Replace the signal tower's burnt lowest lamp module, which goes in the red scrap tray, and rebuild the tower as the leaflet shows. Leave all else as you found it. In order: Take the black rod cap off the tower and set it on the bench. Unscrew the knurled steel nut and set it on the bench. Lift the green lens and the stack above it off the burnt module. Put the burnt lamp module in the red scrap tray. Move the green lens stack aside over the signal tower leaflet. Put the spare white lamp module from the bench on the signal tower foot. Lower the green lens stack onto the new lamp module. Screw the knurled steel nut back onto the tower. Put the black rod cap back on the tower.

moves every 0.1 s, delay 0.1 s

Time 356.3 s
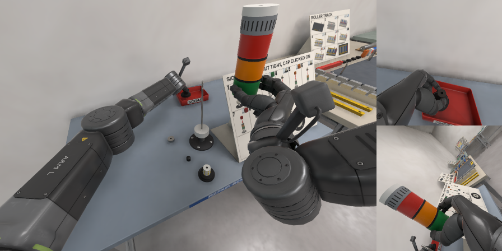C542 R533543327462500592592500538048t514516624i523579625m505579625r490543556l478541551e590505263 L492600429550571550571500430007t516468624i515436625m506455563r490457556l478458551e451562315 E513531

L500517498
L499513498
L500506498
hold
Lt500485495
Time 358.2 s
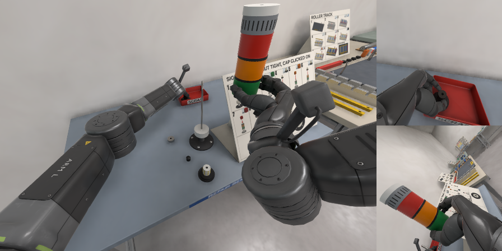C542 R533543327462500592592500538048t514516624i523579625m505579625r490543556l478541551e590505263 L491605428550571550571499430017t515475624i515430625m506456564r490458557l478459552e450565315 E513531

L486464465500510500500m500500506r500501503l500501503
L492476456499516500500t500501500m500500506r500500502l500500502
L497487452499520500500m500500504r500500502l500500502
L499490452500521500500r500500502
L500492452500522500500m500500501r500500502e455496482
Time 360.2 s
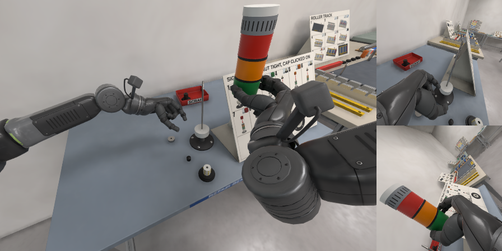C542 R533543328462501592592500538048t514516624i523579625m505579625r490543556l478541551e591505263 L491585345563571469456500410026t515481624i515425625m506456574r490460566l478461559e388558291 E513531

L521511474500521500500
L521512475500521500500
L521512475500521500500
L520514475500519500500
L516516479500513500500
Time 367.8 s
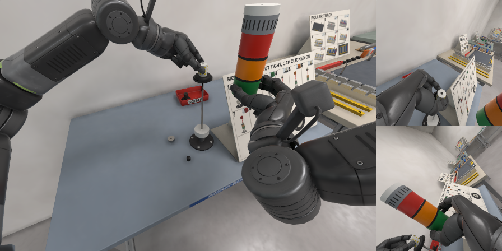C542 R533543328462500592592500538048t515516624i523579625m505579625r490543556l478541551e591505263 L509541354570570489485499401008t515469624i515437625m507455563r490458556l478458551e405539303 E513531

L500503499
L500503499
L500502498
L501501498
hold
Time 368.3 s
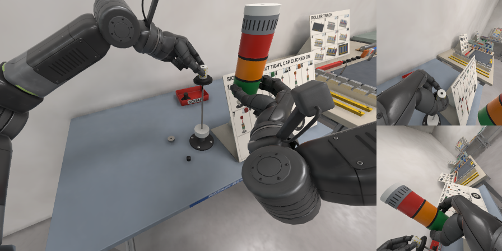C542 R533543328462500592592500538048t515516624i523579625m505579625r490543556l478541551e591505263 L509543354570570489485499401008t515469624i515437625m507455563r490458556l478458551e405539303 E513531

hold
hold
L500506499e498501499
L500516499e497504499
L500530499
L501539499
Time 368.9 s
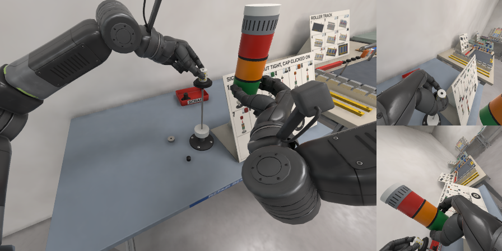C542 R533543328462500592592500538048t515516624i523579625m505579625r490543556l478541551e591505263 L509546354570570489485499401008t515469624i515437625m507455563r490458556l478458551e404540302 E513531

L500545499
L500545499
Rt504545484m501478494 L500545499e494518498
L501545499e495516498
L500545498
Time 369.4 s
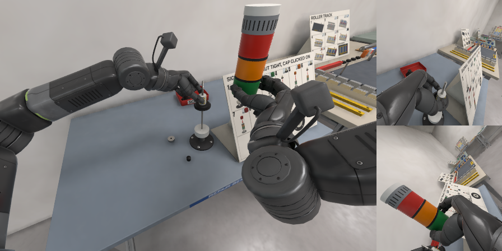C542 R533543328462501592592500538048t515516625i523579625m506579625r490543556l478541551e591505263 L509567354570570489485499401008t515470624i515437625m507455563r490458556l478458551e401550302 E513531

L500544499
L500537499
L501528499
L501518499
L501512499
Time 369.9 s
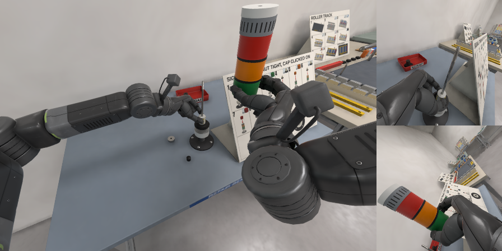C542 R533543328462501592592500538048t513516624i524579625m507580626r490543556l478541551e591505263 L509587354570570489485499401008t515469624i515437625m507455563r490458556l478458551e400558301 E513531

L500506499
Rt507545484i498476494m499477493
hold
hold
R499499500 Lt501492498i501508498
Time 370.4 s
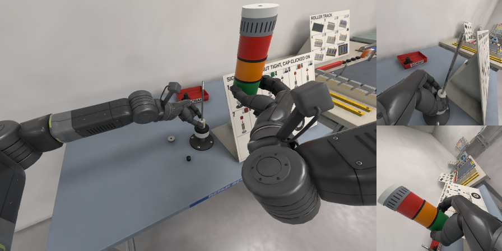C542 R533543328462500592592500538048t514516624i524579625m507580626r490543556l478541551e591505263 L509591354570570489485499401008t515469624i515437625m507455563r490458556l478458551e400560301 E513531

R498499501 L501498499501500500500t500501500i500501500
R497498502500501500500 Li500499500
R496498503500502500500 L501499499500500500500t500501500i500498500
R494498505501503500500t508545483 Lt500501500i500498500
R491499507501503500500 L499498499t500499500i500501500
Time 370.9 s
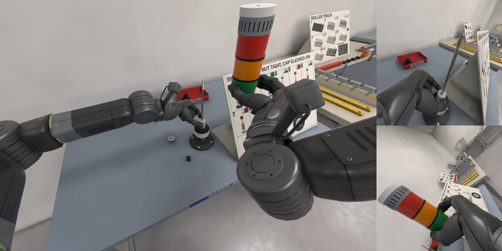C542 R532543329463501593593500537048t514516624i524579625m507580626r490543556l478541551e589505264 L509591354570570489485500401011t514472624i515435625m507455563r490458556l478458551e400560301 E513531

R490499510500503500500e479495506 L495493499t500505500i500496500m500500501r500500501l500500501
R488498511500504500500e474490504 L488486500t500510500i500490500m500501505r500500503l500502504
R487497512500504500500e473493505 L478475502501501501500t501516500i500484500r500501504l500501503
R486498512500504500500e477500509 L469468503501502501500t501518500i500482500m500500506r500502507l500501504
R487498513500504500500e480505511 L469470504503506504500t500515500i500486500m500500506r500500504
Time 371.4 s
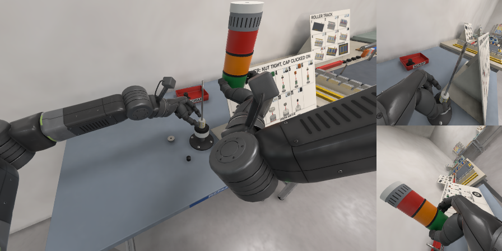C542 R526542334468500595595500532048t517515625i524579625m507579626r490543556l478541551e578503267 L504586354570571489485500401025t515481624i515425626m507456567r490458559l478459554e397557299 E513531

R487499513500504500500e480506511 L475478502506511507500t500509500m500500506r500500504l501502504
R488499513500504500500e480506510 L485487501508515508500i500496500r500500502
R488499513500505500500t504545483e479505509 L490493500508517508500r500501503l501501503
R487498513500505501500e480507510 L493497499508517509500
R486498512500504501500e484514513 L494498498508516509500
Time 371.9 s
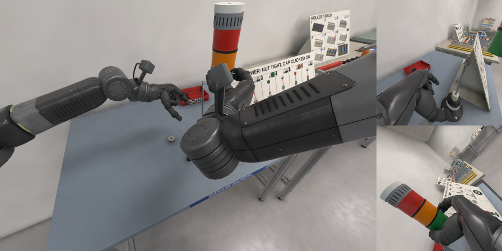C542 R520543341476500597597500524048t517516625i524579625m507579625r490543556l478541551e569505272 L493578356560578484467506406047t515496624i515411626m507456574r490459565l479461558e392553295 E513531

R487498512501504500500e488517514 L494498498508516509500
R487499512501504500500e489522516 L494499498508516509500
R488499513500504500500e490522515 L494498499508516509500
R488499512500504500500e491524515 L494498498509516509500
R491501509500503500500e492520512 L493498498508516508500
